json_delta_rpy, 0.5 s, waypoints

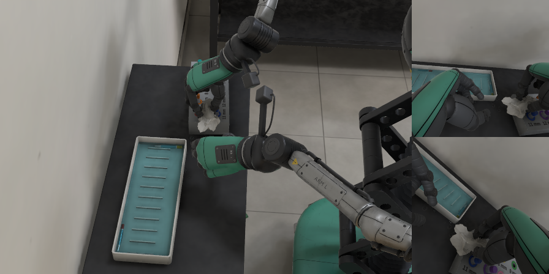R 503 46 71, 1 0 -100, 99 14 1, 8, tips 12 29 125, 24 53 126, 8 51 128, -10 43 56, -22 41 51. L 476 154 88, 21 -67 -71, -96 -30 0, 10, tips 15 -29 124, 15 -65 126, 6 -44 74, -10 -40 66, -22 -39 60. Base. Camera 385 897 960, 9 -65 -75, -99 -13 0

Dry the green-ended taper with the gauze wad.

{"right": {"position": {"x": 8.0, "y": -3.0, "z": -4.5}, "rotation": {"roll": 0.0, "pitch": 0.0, "yaw": 3.0}, "grip": 0.00, "thumb": {"thumb_x": 6.1, "thumb_y": 30.1, "thumb_z": -11.0}, "index": {"index_x": -3.5, "index_y": -13.7, "index_z": -5.9}, "middle": {"middle_x": -3.5, "middle_y": -16.2, "middle_z": -10.1}, "ring": {"ring_x": -0.1, "ring_y": 0.2, "ring_z": 0.3}, "little": {"little_x": 0.4, "little_y": 0.1, "little_z": 0.1}}, "left": {"position": {"x": 0.3, "y": -0.3, "z": 0.3}, "thumb": {"thumb_x": 0.0, "thumb_y": 0.1, "thumb_z": 0.0}, "index": {"index_x": -0.2, "index_y": 0.3, "index_z": -0.1}, "middle": {"middle_x": -0.2, "middle_y": 0.1, "middle_z": -0.4}, "ring": {"ring_x": 0.0, "ring_y": 0.0, "ring_z": 0.2}, "little": {"little_x": 0.2, "little_y": 0.0, "little_z": 0.0}}, "base": {"forward": 0.6, "left": 0.2, "turn_left": 0.0}}
